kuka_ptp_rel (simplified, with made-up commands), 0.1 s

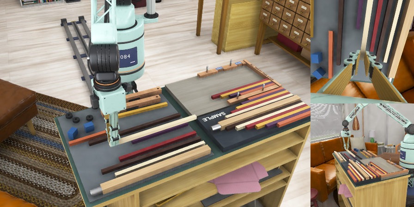R joints 19 49 86 0 44 -113, 872 -283 94, 2 -1 -100, 100 8 2, 14. Torso joints 100. Camera 1735 -456 927, -74 29 -61, 37 93 0

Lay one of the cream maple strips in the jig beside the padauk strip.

PTP_REL {A1 -1.13, A2 -1.28, A3 1.82, A4 0.02, A5 -0.31, A6 1.19}
GRIP(8.0)
